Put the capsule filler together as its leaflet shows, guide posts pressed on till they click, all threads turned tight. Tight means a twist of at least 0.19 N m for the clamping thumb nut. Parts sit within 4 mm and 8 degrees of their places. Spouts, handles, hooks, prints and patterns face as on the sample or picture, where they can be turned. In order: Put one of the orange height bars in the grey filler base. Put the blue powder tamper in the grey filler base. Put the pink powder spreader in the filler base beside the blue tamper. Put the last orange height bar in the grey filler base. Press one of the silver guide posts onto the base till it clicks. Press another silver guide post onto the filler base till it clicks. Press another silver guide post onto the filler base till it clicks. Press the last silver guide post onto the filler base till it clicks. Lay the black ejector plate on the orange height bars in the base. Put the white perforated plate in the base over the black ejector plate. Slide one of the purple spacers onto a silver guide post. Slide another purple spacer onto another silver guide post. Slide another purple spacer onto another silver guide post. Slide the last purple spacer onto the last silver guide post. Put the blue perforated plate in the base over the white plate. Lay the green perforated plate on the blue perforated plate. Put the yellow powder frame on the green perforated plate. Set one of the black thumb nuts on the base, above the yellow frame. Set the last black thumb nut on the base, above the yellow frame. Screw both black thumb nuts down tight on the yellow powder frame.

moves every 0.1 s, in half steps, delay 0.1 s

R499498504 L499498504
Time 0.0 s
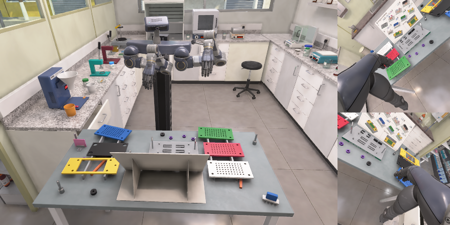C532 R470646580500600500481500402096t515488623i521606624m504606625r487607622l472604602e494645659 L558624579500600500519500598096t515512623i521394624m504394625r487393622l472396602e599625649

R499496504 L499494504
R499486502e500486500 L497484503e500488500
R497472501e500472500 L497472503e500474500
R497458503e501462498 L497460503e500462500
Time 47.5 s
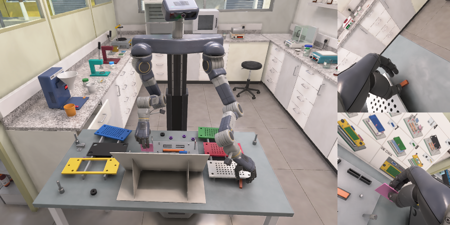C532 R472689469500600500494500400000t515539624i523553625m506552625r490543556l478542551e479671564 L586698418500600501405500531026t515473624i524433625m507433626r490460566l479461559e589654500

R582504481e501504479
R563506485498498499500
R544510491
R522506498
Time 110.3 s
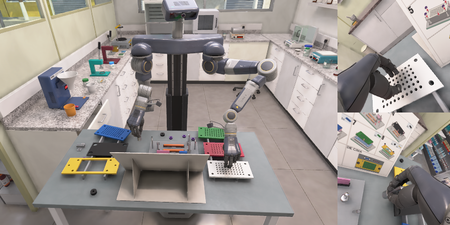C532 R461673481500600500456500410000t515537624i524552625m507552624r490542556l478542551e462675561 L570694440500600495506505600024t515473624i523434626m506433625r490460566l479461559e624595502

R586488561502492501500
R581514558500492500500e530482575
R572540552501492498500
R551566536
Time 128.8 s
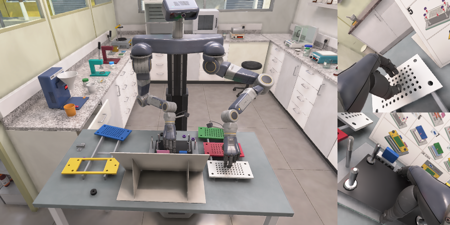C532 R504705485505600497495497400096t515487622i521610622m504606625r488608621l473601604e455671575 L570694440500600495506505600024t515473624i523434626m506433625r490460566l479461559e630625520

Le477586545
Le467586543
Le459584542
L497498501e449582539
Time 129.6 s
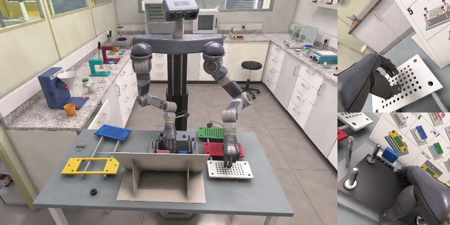C532 R504705485505600497495497400096t515487622i521610622m504606625r487608621l473601604e455671575 L570694440499600495506505600024t515473624i523434626m506433625r490460566l479461559e608660536

Rt498524504 L497498501e423552519
Le422544514
Le426536509
L499498502e433528507
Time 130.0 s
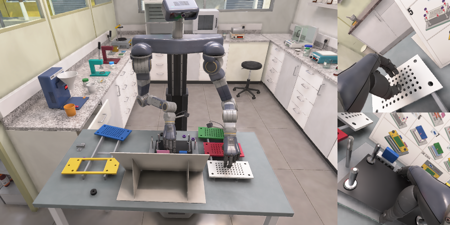C532 R504705485505600497495497400096t515486622i521610622m504606625r487608621l472601604e455672575 L570693440499600495506505600024t515473624i523434626m506433625r490460566l479461559e592670539

Le441520504
Le446516502
Le453512500
Le466508500
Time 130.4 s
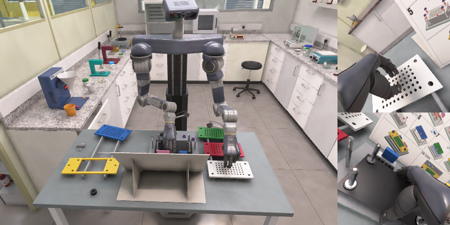C532 R504705485505600497495497400096t515486622i521610622m504606625r487608621l472601604e455672575 L570694440500600495506505600024t515473624i523434626m506433625r490460566l479461559e580674540

hold
Rt497523504r501492502
hold
hold
L499498502t500502500i500496500
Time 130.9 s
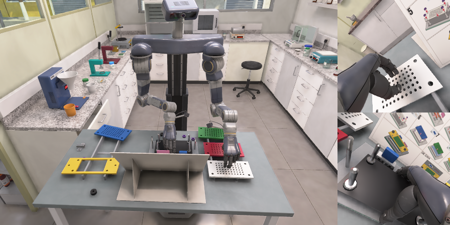C532 R504705485505600497495497400096t515486622i521610622m504606625r488608621l473601604e455672575 L570694440500600495506505600024t515473624i523434626m506433625r490460566l479461559e578674539

Lt500516502i501480500m500489501r500501505l500500501
Lt500539498i500457494m500468499r498491529l500500515
Lt500554487i498450487m498451491r495456548l497481540
Lt500545483i497459483m498450483r496421536l492439540
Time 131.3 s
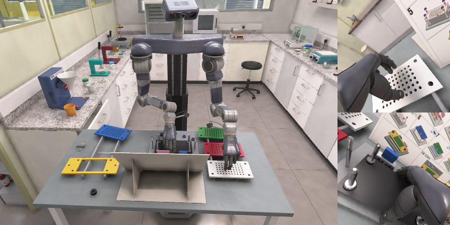C532 R504705485505600497495497400096t514486622i521610622m504606625r488608621l473601604e455672575 L570693440500600495506505600093t515508624i524395622m506404625r488452596l479461577e578674539

Lt499528483m498467485r498424512l488417511
Lt500511491i499488492r502454494l493435488
Lt500505495m499494496r502483493l499471482
Lr501490494l501491490
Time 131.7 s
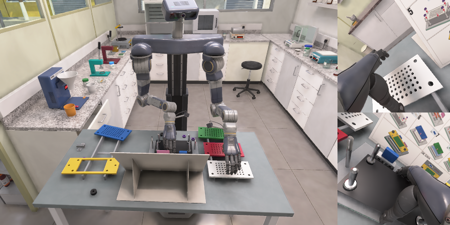C532 R504705485505600497495497400096t514486622i521610622m504606625r488608621l472601604e455672575 L570693440500600495506505600096t515535607i521371608m504371610r487377609l469379589e578674539

R499500502t499512503i499492503m500495501r500497501l500501500 L499502502t500499500i500502501m500501500r501497499l502499498
Rt501500500i500499500m500500501r500500501 L501510503t500493505i500506504m500504502
Rt500499500i500501499m500502500r500502499 L501514503t500496504i500506505m500505504r500503504l501502502
Rt500498499i500502498m500503498r500503498l500502499 L501516503t500497504m500504504r500504504
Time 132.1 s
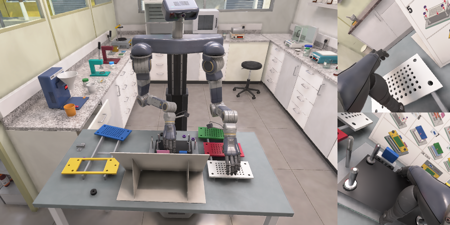C532 R504705485505600496495497400096t515484621i521611621m504607625r488609621l472601604e455671575 L570695440500600495506505600096t515532610i521375611m504374611r488373608l471381590e577674540

Rt500498499i500504498m500504498r500503497l500503498 L501516503t500493506i500504504m500503504r500504504l501503503
Rt500494497i500508495m500508495r500507495l500507495 L501516503t500497503i500505504m500504504r500506504l500502502
Rt500493495i500506496m500507495 L501522503t500497502i500506504m500505504r500506504l500503502
Rt500496497i500501499m500503498r500502499 L499530502499500502500t500499500i500505503m500506504r500505504
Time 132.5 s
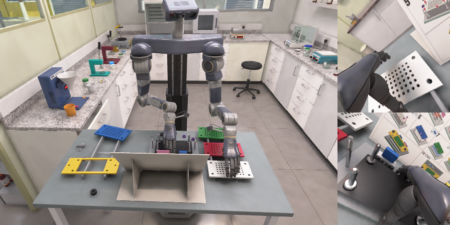C532 R504705485505600497495497400096t515478619i521618617m504614621r488616616l473605602e455672575 L570700440500600495506505600096t515527614i521380616m504378616r488380613l472385594e575674542

Rt500500499i500496502 L499532502t500498501i500503502r500503502
Rt502502501 L499532504t500497502m500503502
L499522502t500497502m500501500
Rt500501500l499504497 L499508502t500492503i500505502m500503501
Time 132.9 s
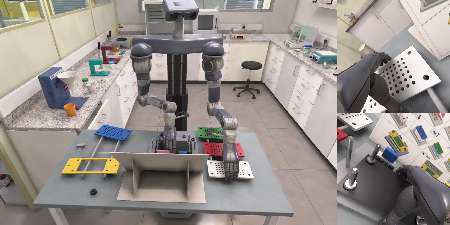C532 R504705485505600497495497400096t516479618i521614619m504615621r488615617l473606601e456672575 L570707440499600495506505600096t515524616i521383617m504383619r488383615l473389597e573675544

Lt500499501i500501500m500499500
Lt500499501i500503502m500503502r500503503l499508505
Lt500498502i500502502m500504503r500504503l499510507
Lt500496502r500505503
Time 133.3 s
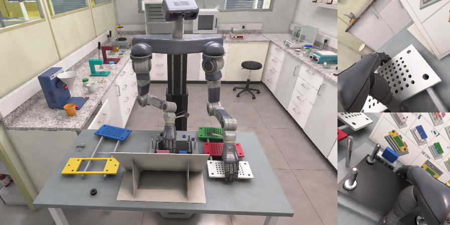C532 R504705485505600497495497400096t515480618i521614619m504615621r488615617l473607601e456672575 L570707440499600495506505600096t515521618i521386619m504386620r488385617l472397603e573675544

Rl499504497 Lt500496502i500504503m500504503r500506503l500505503
Li500505503m500504503r500506503l500504502
L499500502t500497502i500500499m500505503
Lt500497502i500500499m500505502r500505502l500504502
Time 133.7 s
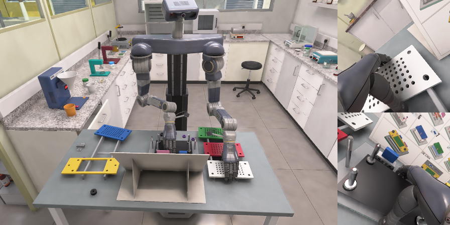C532 R504705485505600497495497400096t515480618i521614619m504615621r488615617l473607600e455672575 L570706440499600495506505600096t515517620i521389622m504391624r488392621l472402606e573675544

Rl499504497 Lt500499501m500506501r500504501
Lt500501499i500498499m500505500r500499500
Lt500498501m500499500r500499500l500498499
Rl499504497 Lt500483505i500505502m500501501r500501500l500493496
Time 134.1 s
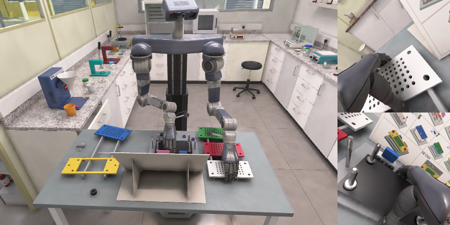C532 R504705485505600497495497400096t515480618i521614619m504615621r488615617l472609599e456672575 L570706440499600495506505600096t515518620i521387620m504395625r488392621l472403606e573675544

Lt500468506i500513504m500505501r500504501
Lt501467505i500514504m500509501r500505501l500496498
Li500514504m500512501r500507502
Rl500501499 L499500502498500499500t500472503i499515504m500513501
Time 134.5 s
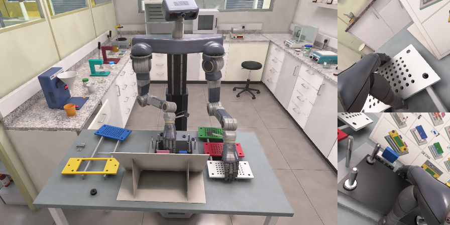C532 R504705485505600497495497400096t515480618i521614619m504615621r488615617l472611598e456672575 L570706440499600495506505600096t516511623i521389620m504393625r487391620l472398603e573675544

Lt499471503m500514501r501508502
Lt498470503i500517504
R499496504 L497498501t498469503i500518505
R497476503 L497478501t498468503m501515502r501509502
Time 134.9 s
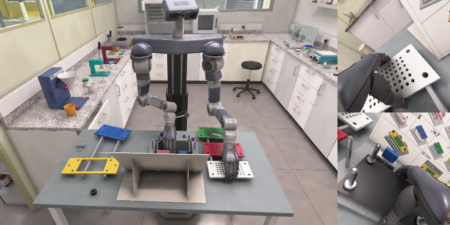C532 R504705485505600497495497400096t515480618i521614619m504615621r488615617l472610599e455672575 L570706440499600496506504600096t516511623i520389620m503392625r487390620l472397603e573675544

R493454502l499503498 L497452503
R473438503 L491424514t497468502
R447434506501500503500 L481406529
R418454508 L466408547t496468502
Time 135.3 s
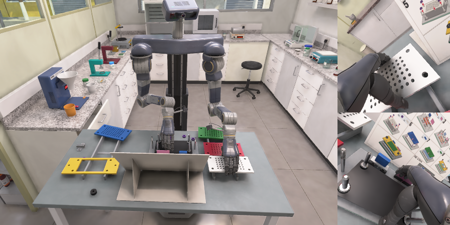C532 R498693485504600497495497400096t515480618i521614619m504615621r488615617l471612597e456672574 L568693443499600495506505600096t517510623i520388620m504392625r487390620l472397603e574675542

R401480508501498503500 L450422560
R392494509 L430446564
R391498507 L418466561t495469502i501519505
R393500507501500503500 L408484558
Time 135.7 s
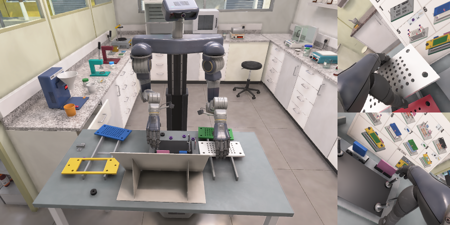C532 R475690487503600498496498400096t515480618i521614619m504615621r488615617l471612597e460667586 L554680456499600494506506600096t516510623i520388620m504392625r487390620l472397603e569675547

R393500507 L403494554
R393500507501500503500 L402498553500498500500t494470502m501516501
R393500507501500503500 L403498554
R393500507501500503500 L405498555
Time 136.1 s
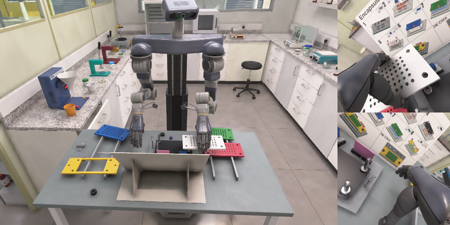C532 R451690488502600499496499400096t515480618i521614619m504615621r488615617l471612597e466667584 L533680467499600494505506600096t515510623i521388620m504392625r487390620l472397603e566675552

R395500508501500503500 L406498553
R399500508501500503500 L404498552e533498423
R406500506 L407500551e525490390
R425500507501500503500 L411502550501500498500e502484384
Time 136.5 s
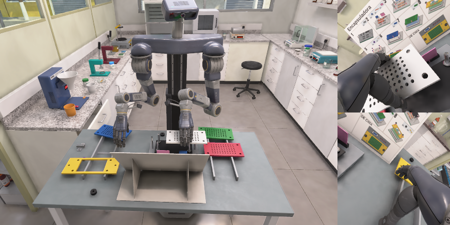C532 R429690489501600500496500400096t515480618i521614619m504615621r488615617l471612597e467672571 L512680478500600494505506600096t514510623i521388620m504392625r488390620l472397603e571675538

R447500506 L417504546t497471503r501511503e478482403
R473500505 L443518532e480490456
R492498504 L472530519e494502500
L492520510e502504511
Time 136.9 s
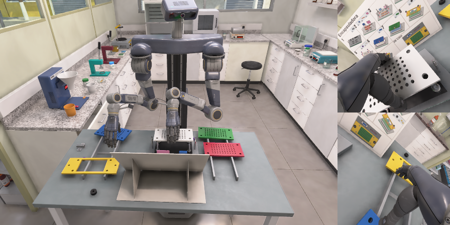C532 R421691489500600500496500400096t515480618i521614619m504615621r488615617l471612597e467674565 L498685485501600494505506600096t514512623i521389620m504393625r488390620l472397603e568672526

L500504504e503502503
Le503500499
L502498501
Lt498470503m500515502r501511503
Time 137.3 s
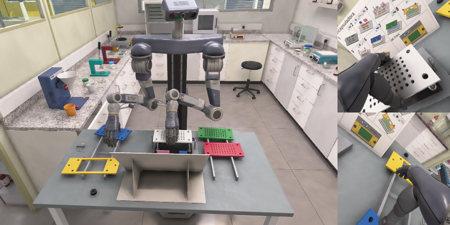C532 R422691489500600500496500400096t515480618i521614619m504615621r488615617l471612597e467674565 L498686485500600494505506600096t514512623i521389620m504393625r488390620l472397603e568673527

hold
L504496501
R504498501 L506496502
hold
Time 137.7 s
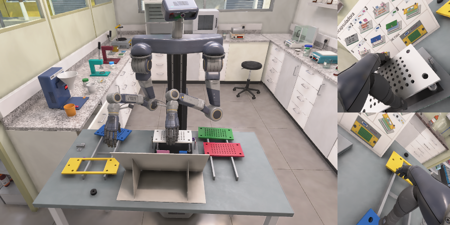C532 R422691489500600500496500400096t515480618i521614619m504615621r488615617l471612597e467674565 L499686485500600494505506600096t514511623i521389620m504393625r488391620l472397603e568673527

Lt498471503r500512503
hold
hold
L503504503501500498500
L505512504503502497500
